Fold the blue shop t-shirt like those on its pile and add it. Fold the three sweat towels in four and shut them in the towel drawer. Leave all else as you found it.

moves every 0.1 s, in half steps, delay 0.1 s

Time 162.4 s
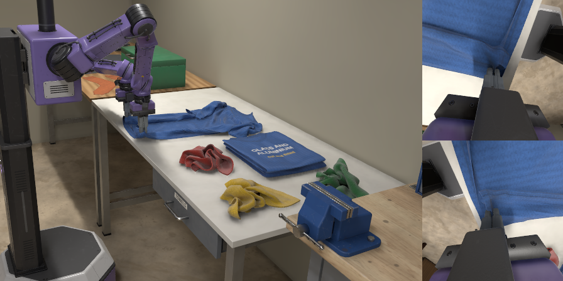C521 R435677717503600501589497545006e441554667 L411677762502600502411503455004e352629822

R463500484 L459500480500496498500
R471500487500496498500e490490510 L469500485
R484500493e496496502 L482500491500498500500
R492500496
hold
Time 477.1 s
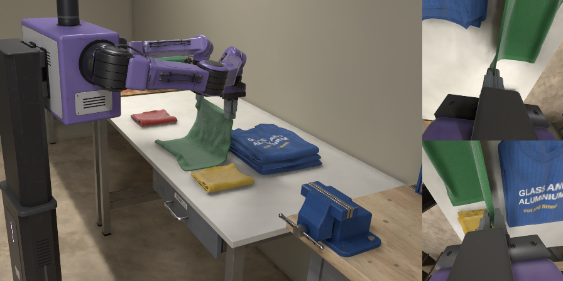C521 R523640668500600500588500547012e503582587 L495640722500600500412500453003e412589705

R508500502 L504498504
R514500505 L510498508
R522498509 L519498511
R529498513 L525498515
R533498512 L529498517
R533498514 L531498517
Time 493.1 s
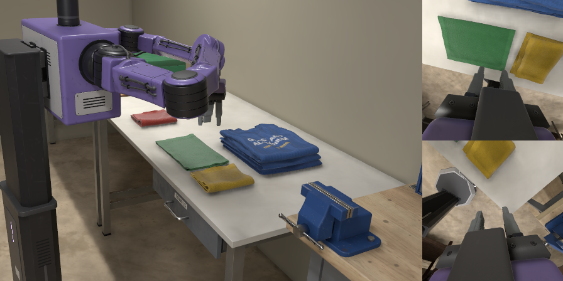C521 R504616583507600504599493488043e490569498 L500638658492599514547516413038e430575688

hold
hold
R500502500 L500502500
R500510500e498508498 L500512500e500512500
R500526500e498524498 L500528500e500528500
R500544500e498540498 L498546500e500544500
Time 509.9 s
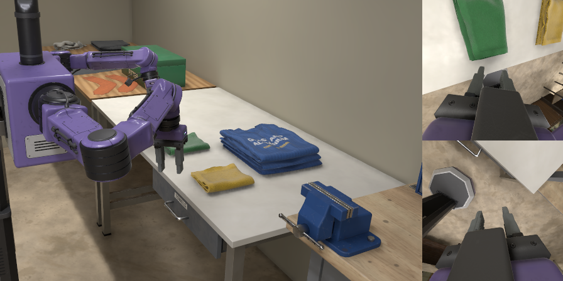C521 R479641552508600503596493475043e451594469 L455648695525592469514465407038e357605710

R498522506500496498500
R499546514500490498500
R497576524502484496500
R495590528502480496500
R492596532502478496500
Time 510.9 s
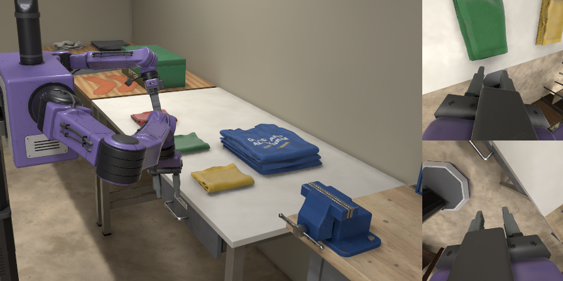C521 R476668562514599506599486496043e460600476 L455648695525592469514465407038e357605710

R476564543507474472500
R474560545507474472500e524542531
R472556547507474470500
R472552547507474470500
R472546547509474470500
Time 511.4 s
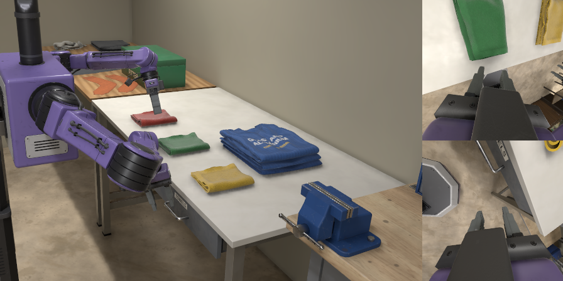C521 R471681571531594514594467513043e465608483 L455648695525592469514465407038e357605710

R476540547509476470497
R478534547508480468500
R480530547508484464500
R482528547508486464500
R482526547508488464500
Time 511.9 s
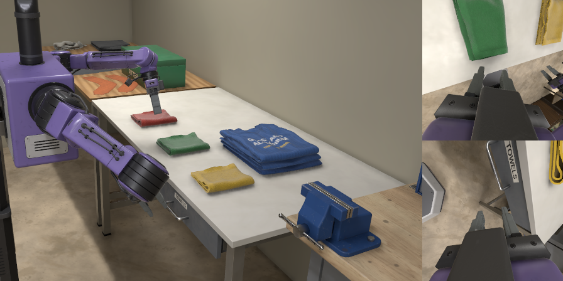C521 R466689580549584525580446524040e468619493 L455648695525592469514465407038e357605710

R482522547508488464500e499566552
R482520547508488462497
R480516545508488462500e495558556
R482512545508488464500e514534577
R484506537507490470500e522514579
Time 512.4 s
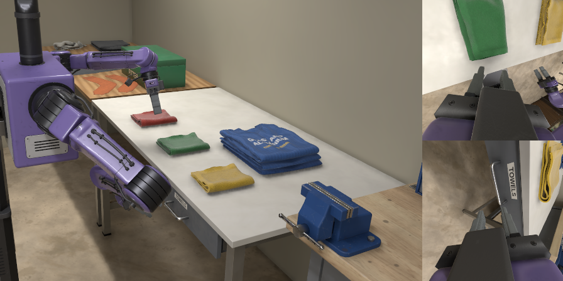C521 R463694590566566535561425527037e469631505 L455648695525592469514465407038e357605710

R491504528505492476500e521504569
R495500516e512500541
R498500508502498494500
hold
hold
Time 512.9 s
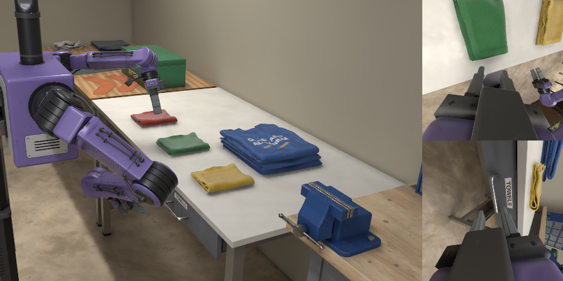C521 R461694595573556539549417527037e471632514 L455648695525592469514465407038e357605710

hold
R506502504498500502500
R514506509498500504497e515482513
R525510517496500508500e523470527
R533514520494500510500e530460535
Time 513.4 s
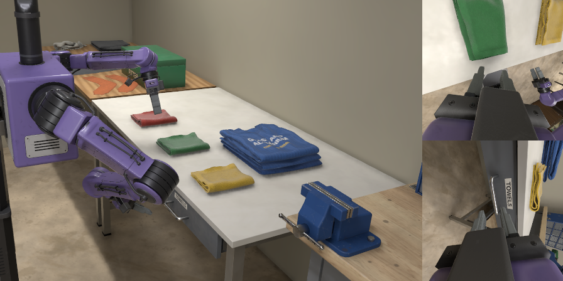C521 R463695596572558539551418527034e473630516 L455648695525592469514465407038e357605710

R535518522493500512500e526462531
R535520520493500512497
R535520518493500512500
R533522518495500512500
R533524518
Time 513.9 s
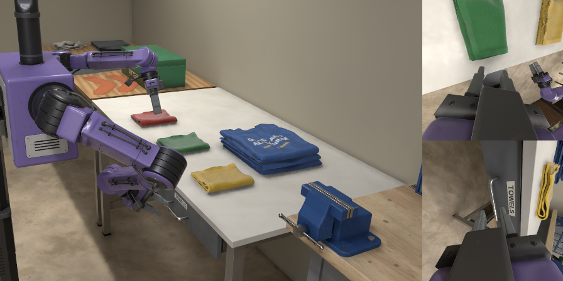C521 R470699600567565536557424531031e477623521 L455648695525592469514465407038e357605710

R533526518
R531530517
R529530515
R525526513
R518520509
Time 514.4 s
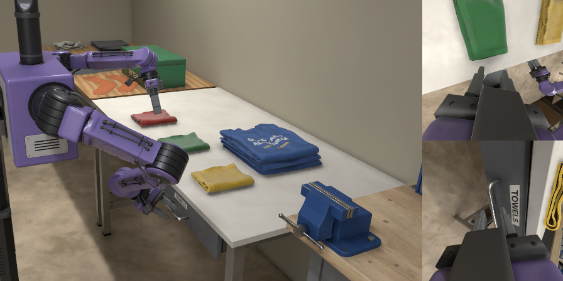C521 R476705604565567536559426532031e478623525 L455648695525592469514465407038e357605710

R510512506
R504506502
hold
hold
R500500500500500500469
hold
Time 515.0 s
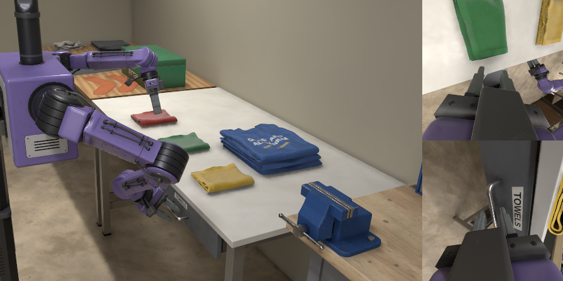C521 R478707605565567536559426532030e478623525 L455648695525592469514465407038e357605710

hold
hold
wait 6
R490504494
R482504491
R473504485
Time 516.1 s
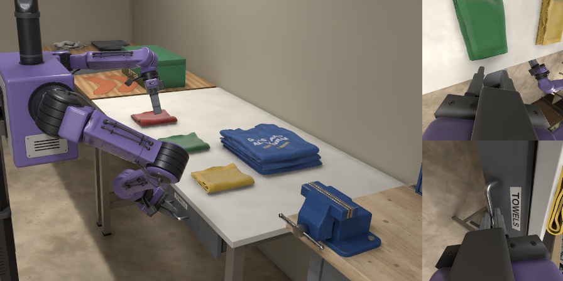C521 R478706605566566536558425532010e478623525 L455648695525592469514465407038e357605710

R463504482
R457504478
R457504478
R459504480
R463504480e491518486
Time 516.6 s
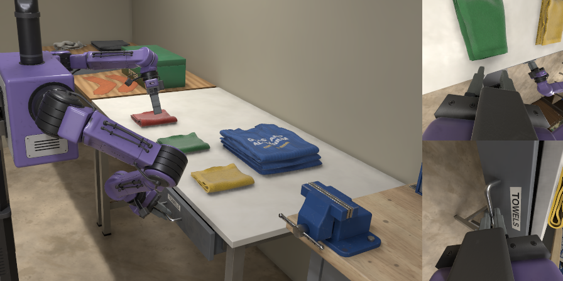C521 R471706601566566536558425532010e477625524 L455648695525592469514465407038e357605710

R461504480
R461504480
R461504480
R461504480e496508502
R461504480e498504508
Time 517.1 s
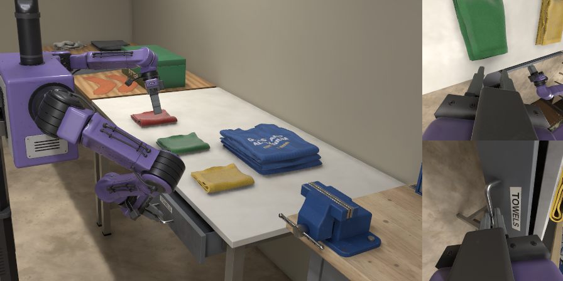C521 R465706598566566536558425532010e475628522 L455648695525592469514465407038e357605710

R461504480e499502512
R461504480e498504510
R461504480e498504510
R459506480e498506510
R459504480498500504500e499506512
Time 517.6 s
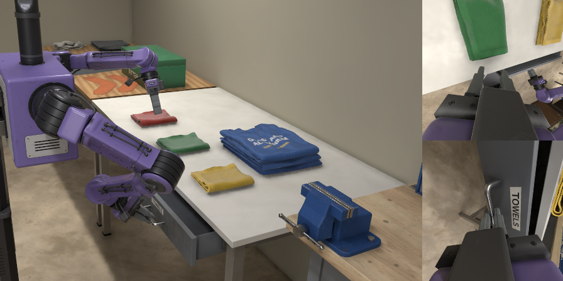C521 R458706594566566536558425532010e475629524 L455648695525592469514465407038e357605710

R459506480e497508512
R461504480e497508512
R461504480e497508512
R461504480e495510512
R461504480e495510512
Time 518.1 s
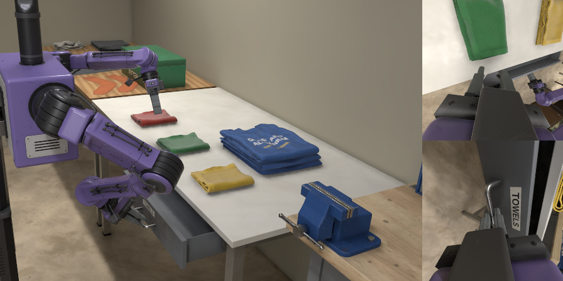C521 R451706590566566535558425532010e474630526 L455648695525592469514465407038e357605710

R461504480e495510512
R461504480e493512512
R459504480e493512512
R459504480e493514512
R461504480e493514512
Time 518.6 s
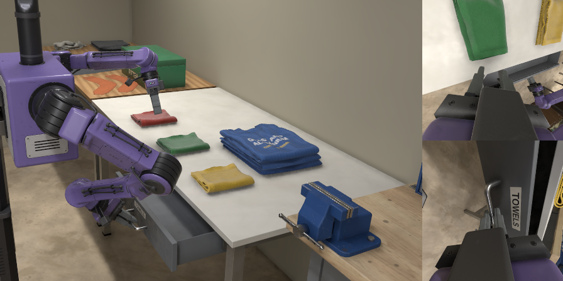C521 R444706587566566535558425532010e473633529 L455648695525592469514465407038e357605710

R461504482500500504500e493514512
R461504482e490516510
R459504480
R459504480
R459504480
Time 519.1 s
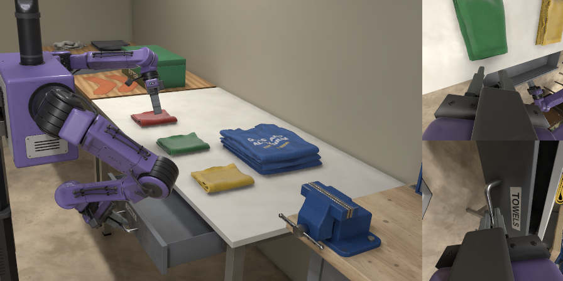C521 R438706583566566535558425532010e471637530 L455648695525592469514465407038e357605710

R461504482
R461504482
R461504482
R465504484
R471504487
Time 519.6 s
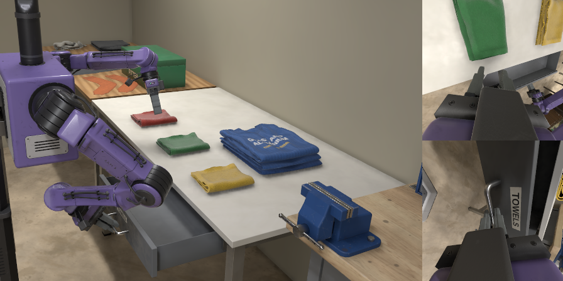C521 R431706579566566535558425532010e467642527 L455648695525592469514465407038e357605710

hold
hold
hold
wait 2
R490504498
R486504497
